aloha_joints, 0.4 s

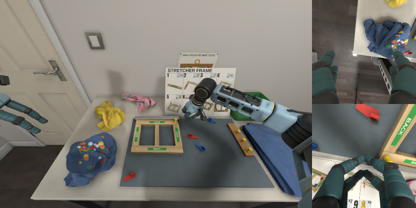R joints 74 56 -77 99 73 -80 -54, 541 -256 885, 24 3 -97, -12 99 1, 0, tips 18 -4 130, 19 6 131, -19 4 131, -19 -6 130. L joints 118 77 -91 107 -76 113 -57, 399 372 1082, 0 0 -100, 0 -100 0, 112, tips 19 66 131, 19 -66 131, -19 -66 131, -19 66 131. Torso joints 649. Base. Camera 137 -12 1357, 74 -11 -66, -14 -99 0
[2.054, 1.348, -1.585, 1.865, -1.324, 1.974, -1.004, 1.00, 0.019, 0.066, 0.131, 0.019, -0.066, 0.131, -0.019, -0.066, 0.131, -0.019, 0.066, 0.131, 1.293, 0.973, -1.336, 1.732, 1.279, -1.398, -0.937, 0.00, 0.018, -0.004, 0.130, 0.019, 0.006, 0.131, -0.019, 0.004, 0.131, -0.019, -0.006, 0.130, 0.649, 0.000, 0.000, 0.000]

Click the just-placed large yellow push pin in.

[2.056, 1.348, -1.584, 1.866, -1.322, 1.975, -1.002, 1.00, 0.019, 0.066, 0.131, 0.019, -0.066, 0.131, -0.019, -0.066, 0.131, -0.019, 0.066, 0.131, 1.336, 0.752, -1.373, 1.602, 1.256, -1.408, -0.920, 0.00, 0.018, -0.004, 0.129, 0.019, 0.003, 0.129, -0.019, 0.001, 0.129, -0.019, -0.004, 0.129, 0.649, 0.000, 0.000, 0.000]
